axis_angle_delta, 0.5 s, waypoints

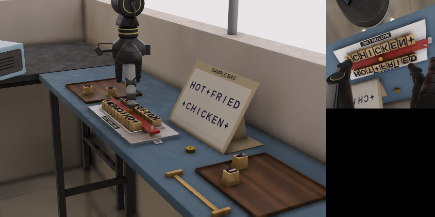R 477 -239 95, -1 -1 -100, 80 59 -1, 152, tips 0 -90 176, 30 124 157, 0 89 179, -30 124 157. Camera -701 -1039 535, 82 47 -33, 50 -87 0

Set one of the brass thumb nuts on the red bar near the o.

position: -0.9 -2.2 1.3; rotation: 0.00 0.00 -1.00 29.1; gripper: 12.2; thumb: 0.0 1.6 0.0; index: 0.0 0.0 0.0; middle: 0.0 -2.0 0.0; ring: 0.0 0.0 0.0
